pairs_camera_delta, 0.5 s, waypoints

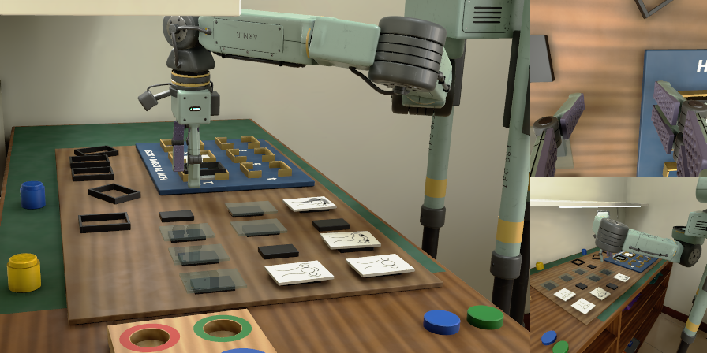R -129 -11 1296, -4 94 35, -27 -35 90, 70. Base. Camera 1209, 2 -96 -27

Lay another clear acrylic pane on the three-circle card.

position x=+14 y=+63 z=-177 rotation rx=-4.9 ry=-0.1 rz=-1.4 | base forward=+0 left=+0 turn_left=+0.0
